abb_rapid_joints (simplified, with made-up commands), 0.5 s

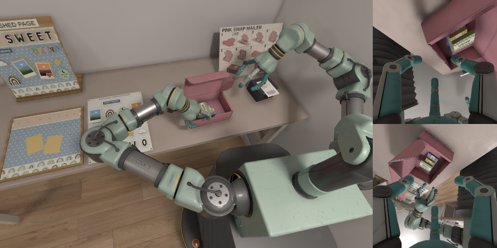R joints 102 33 -79 92 -91 97 22, 496 -53 239, -6 51 -86, -98 -18 -4, 92, tips 0 -56 147, 46 26 147, -46 26 147. L joints 91 61 -88 125 -96 69 50, 418 152 109, 9 -56 -82, 99 15 0, 65, tips 0 45 146, 33 -19 147, -33 -19 147. Torso joints 265. Base. Camera -29 343 822, 51 -15 -85, -18 -98 7
T_ROB_R: MoveAbsJ [101.7,33.2,-79.3,92.3,-91.5,97.1,22.2], v10, fine, tool0;
T_ROB_R: g_MoveTo 91.6;
T_ROB_R: Set_thumb [0.0,-55.6,146.9];
T_ROB_R: Set_index [46.0,26.4,146.7];
T_ROB_R: Set_middle [-45.9,26.1,147.0];
T_ROB_L: MoveAbsJ [90.6,60.8,-87.5,124.8,-96.1,69.4,50.4], v10, fine, tool0;
T_ROB_L: g_MoveTo 64.7;
T_ROB_L: Set_thumb [0.0,44.9,146.3];
T_ROB_L: Set_index [33.1,-18.9,146.9];
T_ROB_L: Set_middle [-32.9,-19.2,146.9];
Set_torso [264.5];
Set_base [0.0,0.0,0.0];

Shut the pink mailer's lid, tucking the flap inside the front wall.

T_ROB_R: MoveAbsJ [94.0,21.8,-78.8,50.1,-80.3,107.8,-15.6], v400, fine, tool0;
T_ROB_R: g_MoveTo 90.1;
T_ROB_R: Set_thumb [0.0,-53.2,147.3];
T_ROB_R: Set_index [46.3,26.6,146.7];
T_ROB_R: Set_middle [-46.3,26.2,147.0];
T_ROB_L: MoveAbsJ [98.1,68.1,-82.1,113.1,-81.3,85.5,26.7], v300, fine, tool0;
T_ROB_L: g_MoveTo 90.1;
T_ROB_L: Set_thumb [0.0,52.9,147.3];
T_ROB_L: Set_index [45.7,-26.7,146.9];
T_ROB_L: Set_middle [-45.6,-26.6,146.6];
Set_base [-0.1,-0.1,0.0];
